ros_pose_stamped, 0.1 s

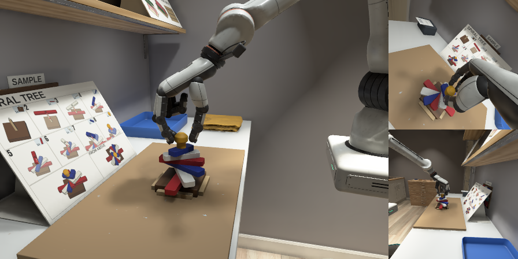R 568 324 159, -1 -1 -100, 91 42 -1, 31, tips 27 38 177, 32 94 178, 1 86 177, -14 59 87, -31 57 79. Base. Camera 311 901 354, 35 -90 -28, -93 -36 0
pose: {position: {x: 0.5680, y: 0.3242, z: 0.1591}, orientation: {x: -0.538, y: -0.843, z: 0.004, w: 0.001}}
gripper: {position: 0.0309}
thumb: {thumb_x: 0.0271, thumb_y: 0.0377, thumb_z: 0.1768}
index: {index_x: 0.0315, index_y: 0.0941, index_z: 0.1785}
middle: {middle_x: 0.0012, middle_y: 0.0859, middle_z: 0.1770}
ring: {ring_x: -0.0139, ring_y: 0.0590, ring_z: 0.0872}
little: {little_x: -0.0308, little_y: 0.0569, little_z: 0.0788}
base: {forward: 0.0000, left: 0.0000, turn_left: 0.000}

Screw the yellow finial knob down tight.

pose: {position: {x: 0.5683, y: 0.3240, z: 0.1591}, orientation: {x: -0.538, y: -0.843, z: 0.004, w: 0.001}}
gripper: {position: 0.0299}
thumb: {thumb_x: 0.0106, thumb_y: 0.0398, thumb_z: 0.1769}
index: {index_x: 0.0442, index_y: 0.0855, index_z: 0.1786}
middle: {middle_x: 0.0146, middle_y: 0.0945, middle_z: 0.1770}
ring: {ring_x: -0.0141, ring_y: 0.0591, ring_z: 0.0869}
little: {little_x: -0.0303, little_y: 0.0569, little_z: 0.0789}
